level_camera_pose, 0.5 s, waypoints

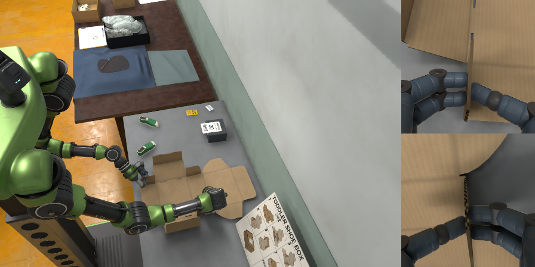R 67 1388 666, -7 100 -2, 26 0 -97, 0, tips 0 -7 128, 12 7 130, -12 7 130. L -245 1385 822, 57 81 15, 25 0 -97, 0, tips 0 7 128, 12 -7 130, -12 -7 130. Base. Camera 1444, 2 77 64, 100 -3 0
R517847416493600498526500403000t500500500i500500500m500500500 L439846456557581515525500403000t500500500i500500500m500500500 B500500500

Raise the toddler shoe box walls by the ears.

R511843415529595508529500404000t500512492i500491495m500491495 L444843457524597507529500404000t500488492i500510494m500509495
